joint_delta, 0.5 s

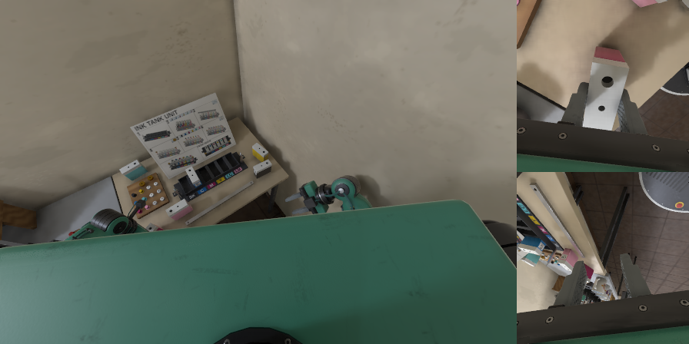R joints -21 24 -5 129 -120 87 -101, 316 -159 185, 4 67 -74, -82 -40 -41, 44. L joints -29 60 -11 115 45 -69 -6, 291 445 69, -1 0 -100, -58 -82 0, 36. Torso joints 855. Base. Head -6 61. Camera 117 -6 829, 49 -5 -87, -11 -99 0

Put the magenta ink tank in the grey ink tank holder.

L468554564579548459559464 B500500500 E500500
